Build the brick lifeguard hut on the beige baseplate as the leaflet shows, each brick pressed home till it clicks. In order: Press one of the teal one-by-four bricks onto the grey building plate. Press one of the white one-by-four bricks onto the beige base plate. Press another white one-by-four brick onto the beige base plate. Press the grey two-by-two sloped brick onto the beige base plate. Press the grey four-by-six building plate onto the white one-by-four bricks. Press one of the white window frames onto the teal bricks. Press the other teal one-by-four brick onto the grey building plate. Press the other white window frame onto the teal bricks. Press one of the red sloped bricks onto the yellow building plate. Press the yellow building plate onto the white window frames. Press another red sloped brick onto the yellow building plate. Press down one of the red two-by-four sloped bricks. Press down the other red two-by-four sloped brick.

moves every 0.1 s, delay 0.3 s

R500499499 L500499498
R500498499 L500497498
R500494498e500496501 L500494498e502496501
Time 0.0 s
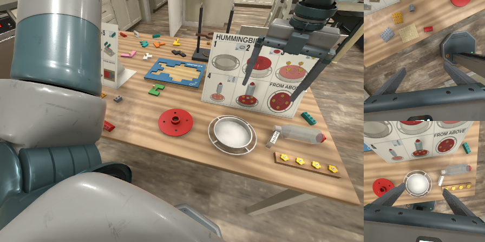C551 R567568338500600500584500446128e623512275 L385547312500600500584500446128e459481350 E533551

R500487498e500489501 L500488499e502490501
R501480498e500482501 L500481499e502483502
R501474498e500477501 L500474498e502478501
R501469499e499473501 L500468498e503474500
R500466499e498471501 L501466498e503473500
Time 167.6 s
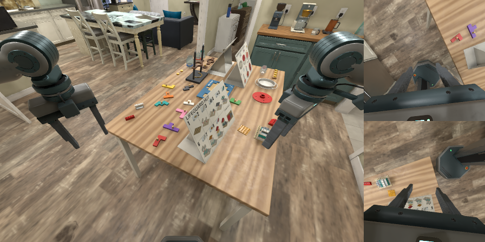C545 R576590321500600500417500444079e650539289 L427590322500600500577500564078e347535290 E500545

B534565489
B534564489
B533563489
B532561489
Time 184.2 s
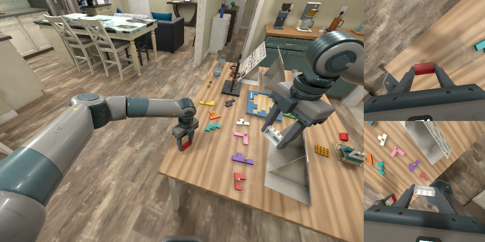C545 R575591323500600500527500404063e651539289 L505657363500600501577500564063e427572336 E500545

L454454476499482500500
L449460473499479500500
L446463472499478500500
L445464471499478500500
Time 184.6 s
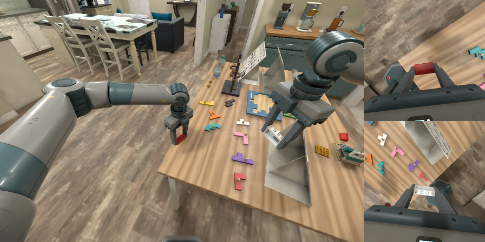C545 R575591323500600500527500404063e651539289 L498640360500600501570499571063e416560336 E500545

L445464471499478500500
L445465471499478501500
L445465471499478501500e449477471
L445465472499477501500
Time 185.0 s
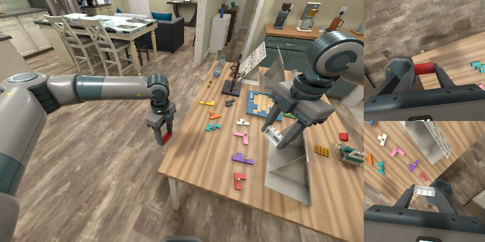C545 R576590323500600500527500404063e651539289 L480625350501600501549499587063e399552331 E500545

L445465471499477500500
L445465471499477500500
L445465471499478500500
L445465471499478500500
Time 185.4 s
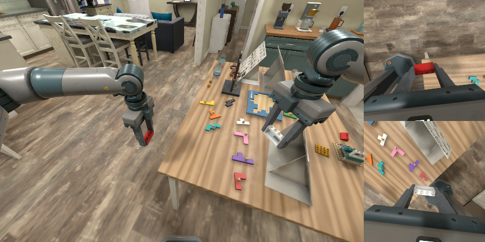C545 R576590323500600500527500404063e652539289 L462613341500600501526499597063e382544322 E500545

L445465471499478500500
L446465472499478501500e459484451
L449467473499479501500
L456471476499482501500
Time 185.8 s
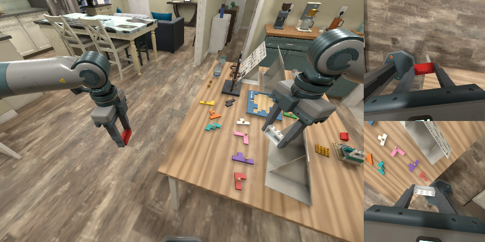C545 R576589323500600500527500404063e652539289 L447603334501600501504499600063e366539308 E500545

L465478481499485500500
L478486488
L489493494500495500500
hold
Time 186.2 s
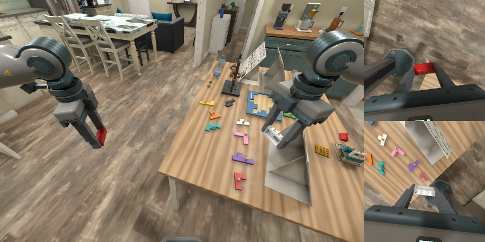C545 R576590323500600500527500404063e652539289 L429593325500600501479500598063e353535292 E500545

hold
hold
hold
hold
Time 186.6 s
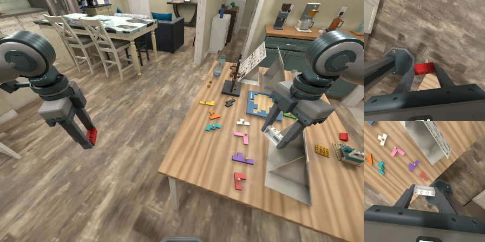C545 R576590323500600500527500404063e652539289 L425590323500600500473500596063e349535286 E500545

hold
hold
L501499499
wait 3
B498497501
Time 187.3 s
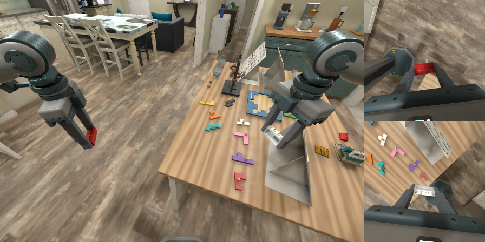C545 R576590323500600500527500404063e652539289 L425590323500600500473500596063e349535286 E500545

B496493502
B494489504
B492486505
B489482506
B487478507
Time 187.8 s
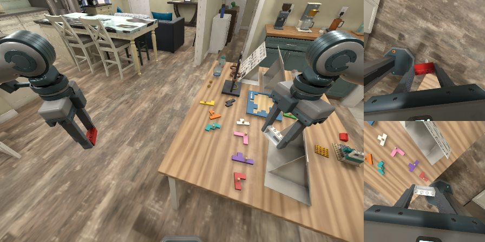C545 R576590323500600500527500404063e653539289 L426590322500600500473500596063e351535285 E500545

B486475508
B484472509
L501499499 B482469511
B480465512
